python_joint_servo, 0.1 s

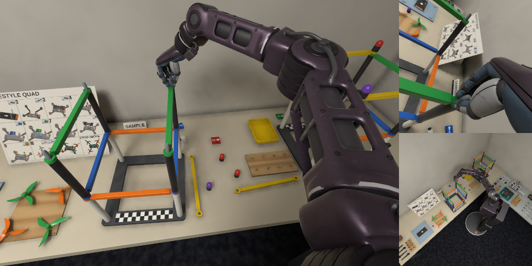R joints 99 36 -95 62 114 -60 -29, 632 -150 1147, 0 1 -100, 63 78 1, 4, tips 13 30 104, 17 45 105, 4 48 105, -11 43 102, -23 44 92. Torso joints 758. Base. Head -23 47. Camera 125 -33 1479, 63 -26 -73, -39 -92 0
arm.servo_j([1.724, 0.634, -1.659, 1.091, 1.984, -1.047, -0.512])
arm.gripper.move(0.004)
arm.move_thumb(0.013, 0.030, 0.104)
arm.move_index(0.017, 0.045, 0.105)
arm.move_middle(0.004, 0.048, 0.105)
arm.move_ring(-0.011, 0.043, 0.102)
arm.move_little(-0.023, 0.044, 0.092)
torso.move(0.758)
base.move(0.000, 0.000, 0.000)
head.move(-0.399, 0.821)

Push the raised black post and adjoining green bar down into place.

arm.servo_j([1.718, 0.634, -1.660, 1.089, 1.983, -1.045, -0.515])
arm.gripper.move(0.002)
arm.move_thumb(0.013, 0.032, 0.103)
arm.move_index(0.017, 0.046, 0.105)
arm.move_middle(0.004, 0.048, 0.104)
arm.move_ring(-0.011, 0.042, 0.102)
head.move(-0.399, 0.823)
